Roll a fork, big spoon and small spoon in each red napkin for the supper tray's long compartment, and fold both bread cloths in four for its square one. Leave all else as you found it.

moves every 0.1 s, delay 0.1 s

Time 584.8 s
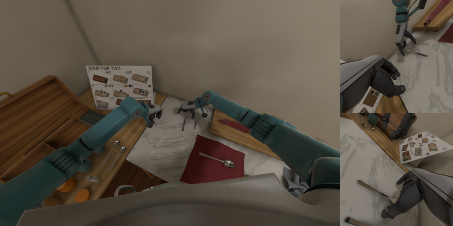C552 R526650363498600501408497539057t515498625i515596626m506543574e584581297 L480631341500600500447500415028t515475624i521432625m504432625e417592269

R499501499500498500500t500504500m500500501
R500501500500498500500t500506500i500497500
R500501500t500505498i500497499
R500501499500498500500t500505496i500497498
Rt500505493i500496496
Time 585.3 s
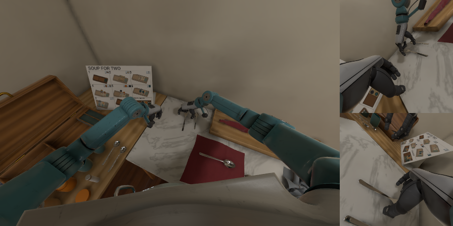C552 R526651363498600501406497535046t515505623i515590625m506544575e583582297 L480631341500600500447500415028t515475624i521432625m504432625e417592269

R500501499499498499500t500503493i500495492
Rt500503493i500496492
R499501499500498500500t500505491i500496492
R499501499500498500500t500506492i500496492
R500501499500498500500t500507493i500495493
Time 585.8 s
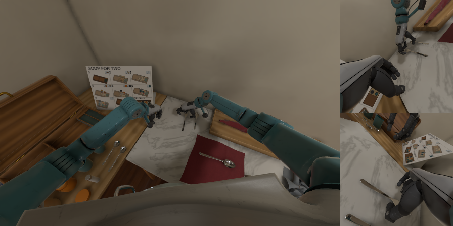C552 R526652362498600501405498532036t516512612i515583614m506544575e582581298 L480631341500600500447500415028t515475624i521432625m504432625e417592269

R500501499500498500500i501496494
Rt501504498i501496497
R499501499500498499500t501503499i501496499
R499501499500498499500t501505500i501495500
R499501499500498500500i500495500
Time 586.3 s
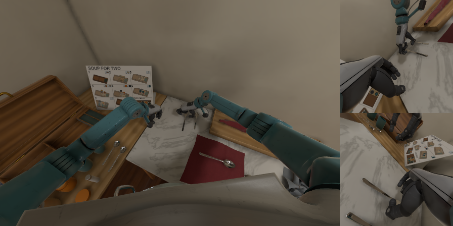C552 R526652362499600501404499529026t517519606i516575608m506544575e581582298 L480631341500600500447500415028t515475624i521432625m504432625e417592269

R500501499500498500500t500501500i500499500m500500499
Rt500498500i500499500m500500499
R500501500500499500500t500501500i501495500m501500500
R500501499500498500500t500502500m500500501
Rt500505500i500495500
